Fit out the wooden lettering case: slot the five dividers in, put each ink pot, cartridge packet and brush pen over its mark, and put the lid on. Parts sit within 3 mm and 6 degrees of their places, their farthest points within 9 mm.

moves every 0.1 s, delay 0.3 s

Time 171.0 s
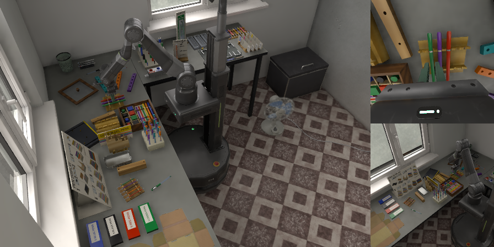C547 R373870652500600500463500593015e426736641

R501505500
R501510500
R501513500
R501512500
R501510500
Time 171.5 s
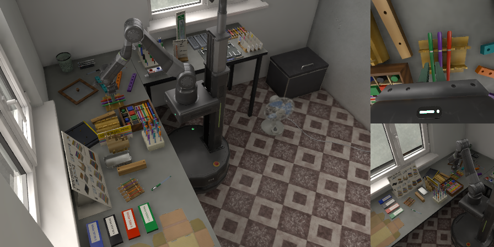C547 R373872652500600500463500593015e424737641

R501506499
R501503499
hold
hold
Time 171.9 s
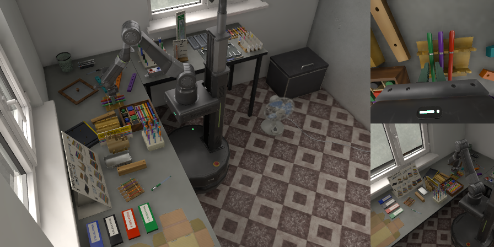C547 R373877652500600500463500593015e421740641

R501499500500500500495
hold
hold
hold
R501499500500500500497
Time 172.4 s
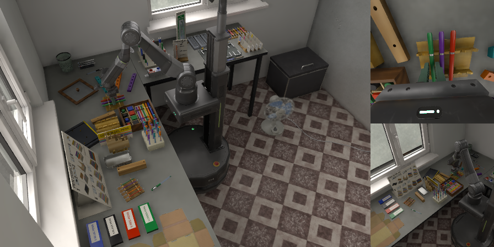C547 R373877652500600500463500593015e421740641

hold
hold
hold
R502490499
R503480498500502501500
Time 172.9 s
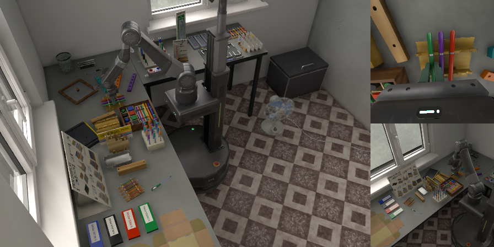C547 R373877652500600500463500593010e421740641

R510473495502508501500
R517473492504514501500
R521479489505517501500
R523486488505518501500
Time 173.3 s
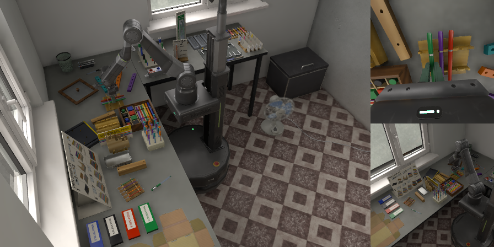C547 R375870651500600501468499595010e427735640

R523491488505518501500
R523493488505519500500
R523495489504519500500
R523496489504519499500
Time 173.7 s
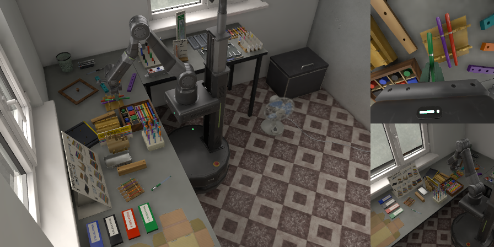C547 R384863646499600509494491599010e436729636

R523497489505519499500
R522497488505519499500
R523497488505518498500
R523498489504518498500
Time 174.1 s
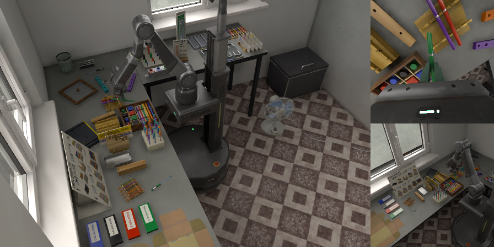C547 R393862641504599515522484596010e441727632

R523498489504519498500
R523498489504519498500
R522498489504519497500
R522498489504519496500
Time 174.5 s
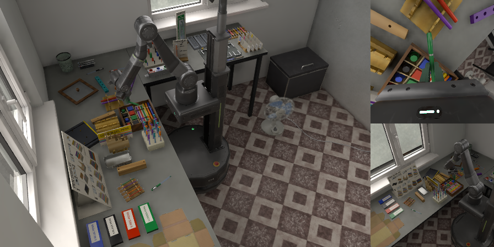C547 R403861636511597520547477585010e445725628

R522498488504518496500
R523499488503518497500
R523500489503519496500
R523500490503519496500
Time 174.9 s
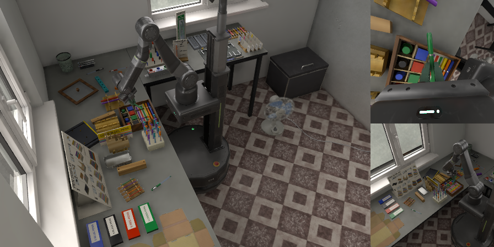C547 R412860631522595522567469568010e447725624

R522503489502518496500
R521505490502517496500
R516509492501513496500
R511512495500508497500
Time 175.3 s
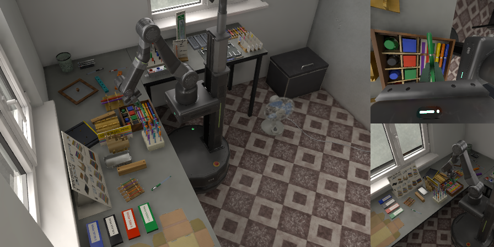C547 R422861626532593518581463546010e447726622

R505511498500504499500
R502507500
R501503500
hold
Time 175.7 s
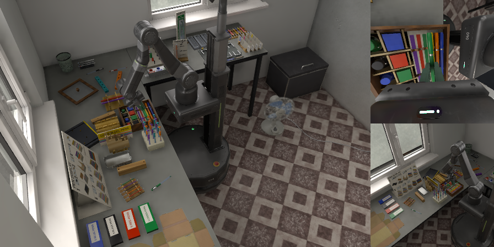C547 R426865624538591515585459533010e444728619

hold
hold
hold
R500500501
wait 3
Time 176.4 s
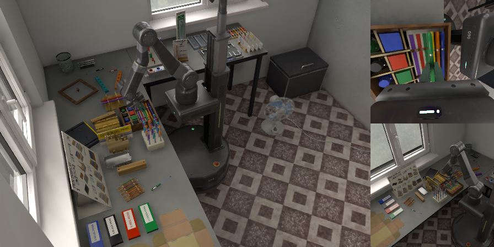C547 R426866624538591515585459533010e443729619

R500507501
R500513501
R500514500
R501510500500500500505
hold
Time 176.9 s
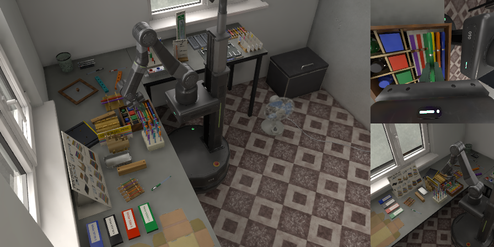C547 R426868624538591515585459533010e441731618

R501501501
hold
hold
hold
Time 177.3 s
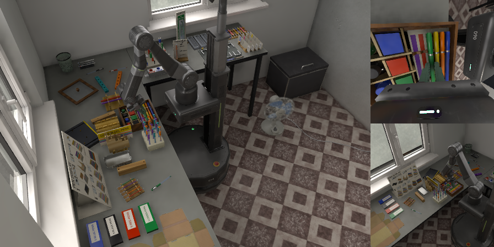C547 R426872624538591515585459533015e438733616

hold
R501490500
R499481502500499501500
R491480507499493502500
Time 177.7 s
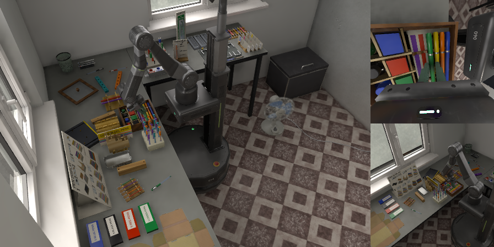C547 R426872624538591515585459533015e438733616

R482484513498486503500
R477489516498482504500
R477493517498481505500
R477496516497481504500
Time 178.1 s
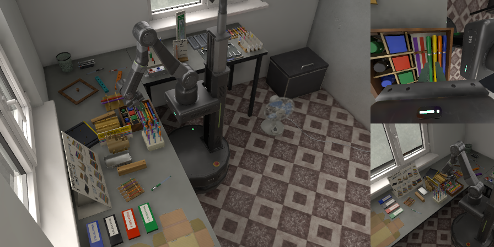C547 R422865627534592517582462543015e444728621

R477497516497481504500
R477498517497481504500
R477499517496482504500
R476500516496482504500
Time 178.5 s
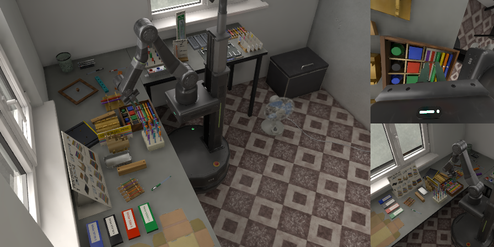C547 R412863634523595521569469566015e444727625

R477500516496481503500
R477499516496481503500
R477499517496482503500
R477500517496482502500
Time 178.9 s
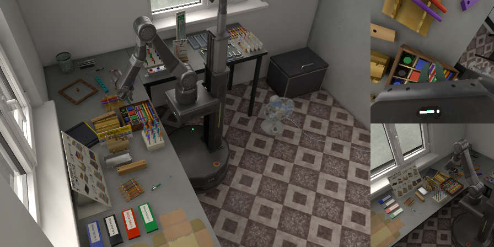C547 R402863641513597520549476584015e442727629

R477500516496481502500
R477499516495481502500
R478499516495481501500
R477500516495481501500
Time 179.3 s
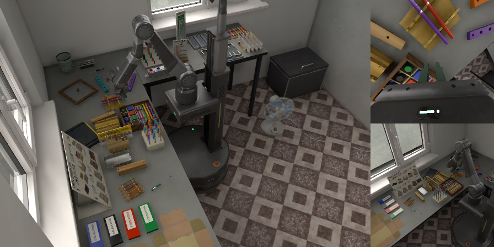C547 R391863648504599516525483595015e439727635

R477501516495482500500
R477501516495482500500
R477503516496481500500
R478504516496481500500
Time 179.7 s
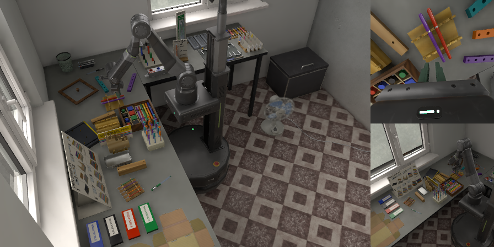C547 R381863655500600509498491600015e435729641

R479507515496483499500
R484511511497487499500
R491514507498492499500
R496511503499496500500
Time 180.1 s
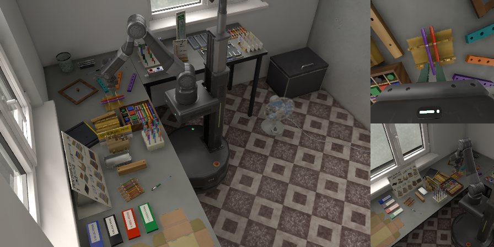C547 R371865662499600502471498596015e428734646

R499506501
R501502500
hold
hold
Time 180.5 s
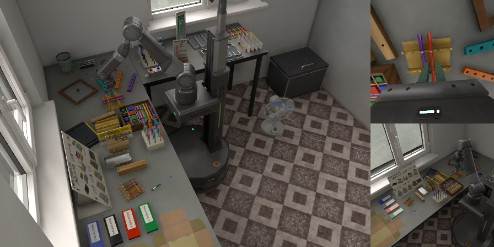C547 R368870664500600500464500593015e423738648

hold
hold
R501499499
hold
R502499499
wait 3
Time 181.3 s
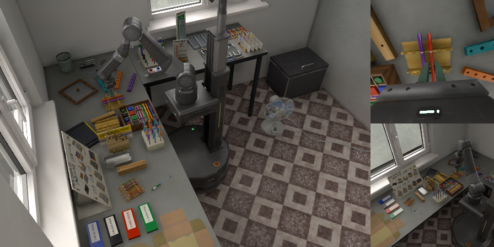C547 R369870664500600500464500593015e423738648

R501504499
R501509499
R501513499
R501513500
R501510500
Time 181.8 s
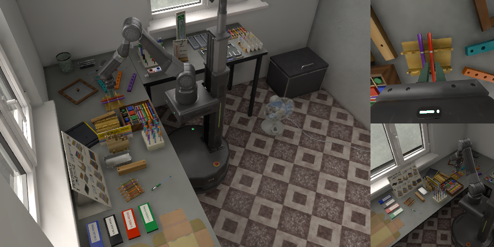C547 R369872663500600500464500593015e422739648

R501506500
hold
hold
R501499500500500500495
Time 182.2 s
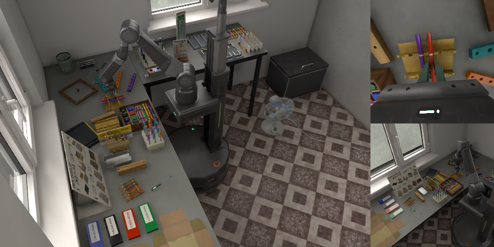C547 R369877663500600500464500593015e419742648

hold
hold
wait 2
R501500500500500500497
hold
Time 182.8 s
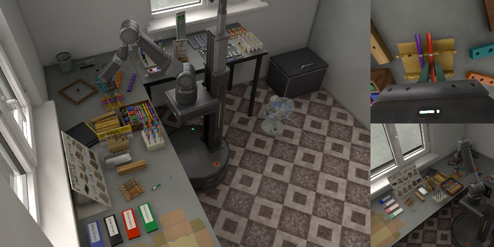C547 R369877663500600500464500593011e419742648

hold
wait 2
R501490499
R503480498501501501500
R510473493502507501500
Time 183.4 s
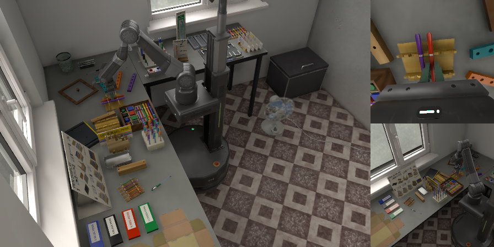C547 R369877663500600500464500593010e419742648

R518472487504514501500
R522478484505517501500
R523485483505518501500
R523491483505519501500
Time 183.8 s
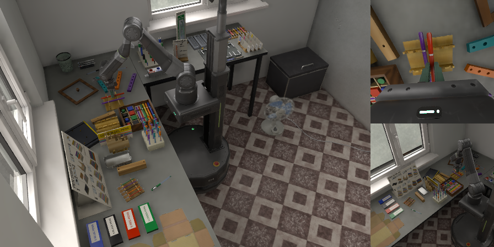C547 R372867661499600503474497596010e427735645

R523493483505519501500
R523495483504519500500
R523497483504519499500
R523497483505519499500
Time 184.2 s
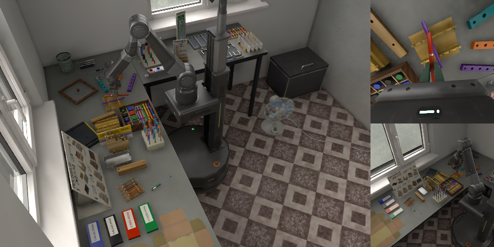C547 R382863653500599511501489599010e435729639

R524497483505519499500
R524498483505518498500
R523498483504518498500
R523498483504519498500
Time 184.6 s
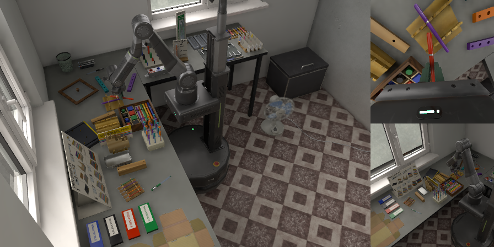C547 R391861646505598517528482594010e440727634

R523497484504519498500
R523497484504519497500
R523498483504519497500
R523499483503519496500
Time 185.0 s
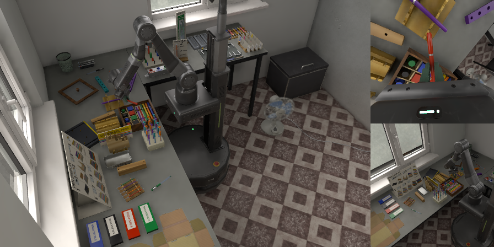C547 R401861639513597521552475582010e443726629

R523499483503518496500
R523499484503518496500
R523501484503519496500
R522503484502519496500
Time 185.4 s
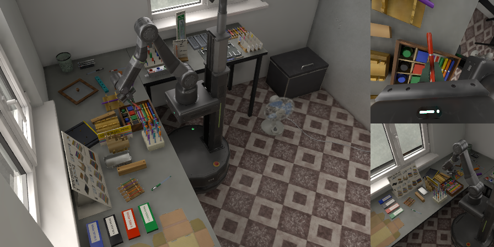C547 R411860631524595521571468563010e445726624

R521505485502517496500
R516509488501513496500
R511513493501508497500
R505511497500504499500
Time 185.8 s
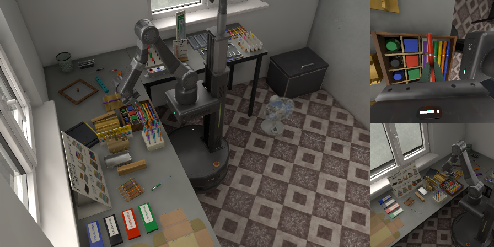C547 R420861624535592517583461540010e445727621

R502507499
hold
R501501501
hold
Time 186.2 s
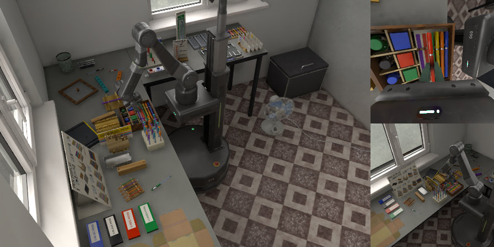C547 R423866622538591515585459533010e442730619

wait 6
R500507501
R499513501
R500514500
R501510500500500500505
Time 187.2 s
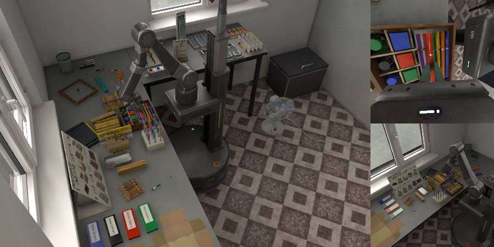C547 R423867622538591515585459533010e441731618

R501505500
hold
hold
R501500501
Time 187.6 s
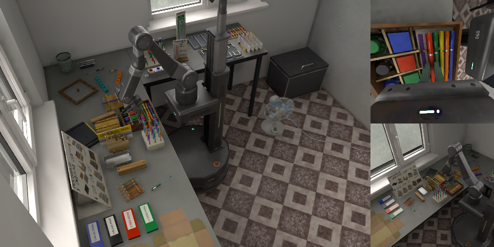C547 R422872622538591515585459533010e437734616

hold
hold
hold
R501490501
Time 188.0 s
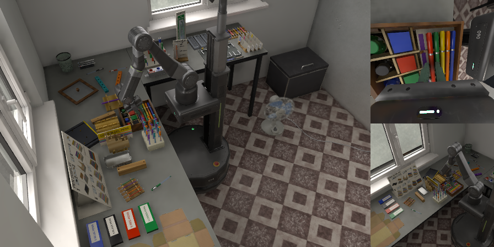C547 R422872622538591515585459533015e437734616

R499481502500499501500
R491479506499493502500
R483484511499486503500
R478489513498482504500
R478493514497481504500
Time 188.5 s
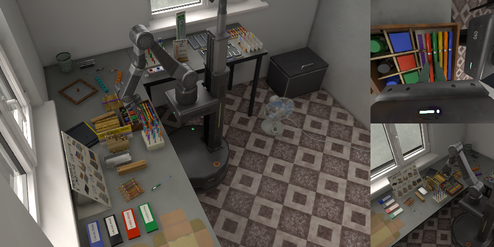C547 R422867623537592515585460535015e441730619

R478496514497481504500
R478498514497481504500
R478499514497481504500
R477499514496482504500
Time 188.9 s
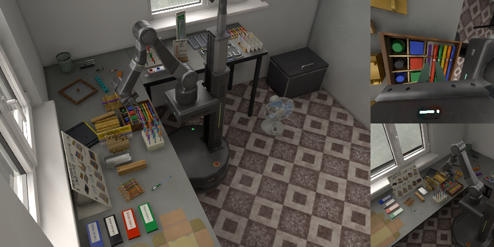C547 R412863628527594520574466557015e443728623

R477499514496482504500
R478499514496481503500
R478499514496481503500
R478500514496482503500
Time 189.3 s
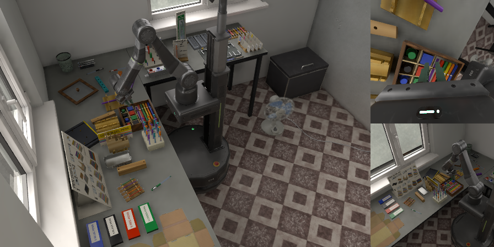C547 R402863634516596521557473577015e441728626

R478500514496482502500
R478500514495481502500
R478499514495481502500
R478499514495481501500
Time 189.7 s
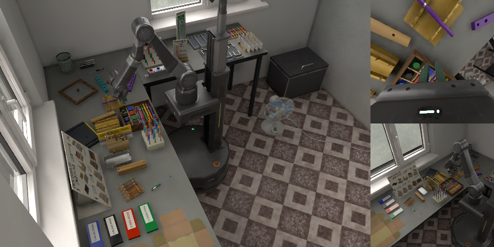C547 R393863640507598518535480592015e439728631

R478500514495482501500
R477501514495482501500
R478501514496481500500
R478502514496481499500
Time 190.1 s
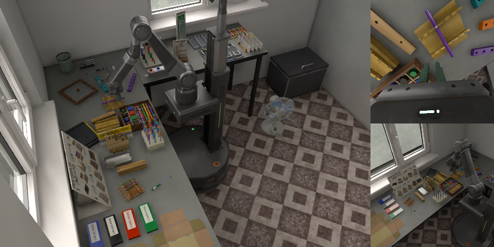C547 R383863646501599512508488599015e435730636

R479504513495482499500
R480507512495483499500
R485511509497487500500
R491513506498491500500
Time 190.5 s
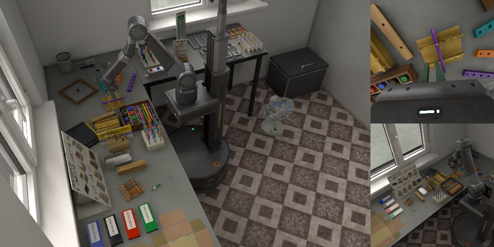C547 R373864652500600505480495598015e429733641

R496511503
R499506501
R501503500
hold
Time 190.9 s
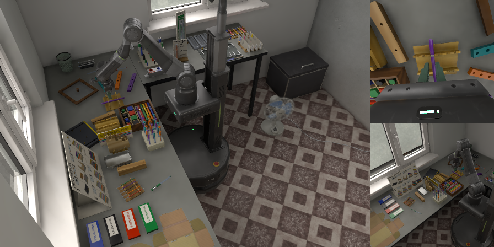C547 R367869656500600500464500593015e423738644

hold
hold
hold
hold
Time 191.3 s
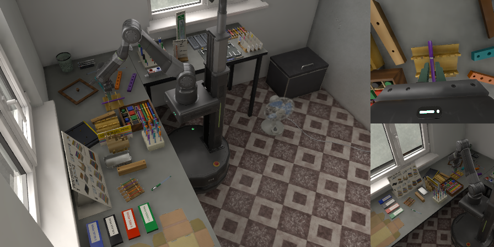C547 R366870656500600500464500593015e422739644

R502499499
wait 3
R501504499
R501509499
R501513499
R501513500
